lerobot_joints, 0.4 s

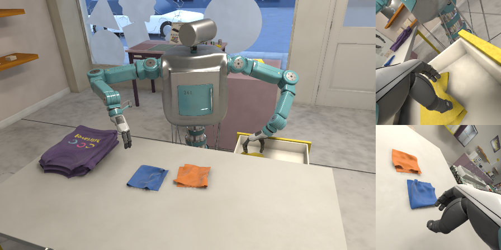R joints 64 83 -61 117 77 -50 12, 471 -351 937, 0 0 -100, 91 41 0, 40, tips 15 19 124, 22 74 125, 4 74 125. L joints 30 74 -58 105 108 -54 -92, 306 314 744, 0 -1 -100, 18 98 -1, 65, tips 15 -7 125, 21 -87 126, 4 -87 125. Torso joints 277. Base. Camera 1570 -64 1618, -88 1 -48, 3 100 -4
{"right_j1.pos": 63.9, "right_j2.pos": 82.5, "right_j3.pos": -61.1, "right_j4.pos": 116.8, "right_j5.pos": 76.6, "right_j6.pos": -50.5, "right_j7.pos": 11.9, "right_grip.pos": 42, "right_thumb_x.pos": 15.4, "right_thumb_y.pos": 19.4, "right_thumb_z.pos": 123.9, "right_index_x.pos": 21.6, "right_index_y.pos": 74.4, "right_index_z.pos": 125.1, "right_middle_x.pos": 3.9, "right_middle_y.pos": 74.1, "right_middle_z.pos": 125.3, "left_j1.pos": 30.2, "left_j2.pos": 74.4, "left_j3.pos": -58.4, "left_j4.pos": 105.4, "left_j5.pos": 107.6, "left_j6.pos": -53.7, "left_j7.pos": -91.9, "left_grip.pos": 68, "left_thumb_x.pos": 14.9, "left_thumb_y.pos": -6.7, "left_thumb_z.pos": 124.6, "left_index_x.pos": 21.4, "left_index_y.pos": -87.1, "left_index_z.pos": 125.6, "left_middle_x.pos": 4.3, "left_middle_y.pos": -86.8, "left_middle_z.pos": 125.1, "t1.pos": 277.2, "forward.pos": 0.0, "left.pos": 0.0, "turn_left.pos": 0.0}

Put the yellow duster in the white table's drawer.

{"right_j1.pos": 63.9, "right_j2.pos": 82.5, "right_j3.pos": -61.1, "right_j4.pos": 116.8, "right_j5.pos": 76.6, "right_j6.pos": -50.5, "right_j7.pos": 11.9, "right_grip.pos": 42, "right_thumb_x.pos": 15.6, "right_thumb_y.pos": 19.1, "right_thumb_z.pos": 123.9, "right_index_x.pos": 21.5, "right_index_y.pos": 74.1, "right_index_z.pos": 125.1, "right_middle_x.pos": 3.9, "right_middle_y.pos": 73.3, "right_middle_z.pos": 125.2, "left_j1.pos": 33.2, "left_j2.pos": 71.5, "left_j3.pos": -61.8, "left_j4.pos": 102.3, "left_j5.pos": 106.4, "left_j6.pos": -57.5, "left_j7.pos": -97.4, "left_grip.pos": 68, "left_thumb_x.pos": 15.0, "left_thumb_y.pos": -6.9, "left_thumb_z.pos": 124.6, "left_index_x.pos": 21.3, "left_index_y.pos": -87.3, "left_index_z.pos": 125.6, "left_middle_x.pos": 4.3, "left_middle_y.pos": -87.0, "left_middle_z.pos": 125.1, "t1.pos": 277.2, "forward.pos": 0.0, "left.pos": 0.0, "turn_left.pos": 0.0}
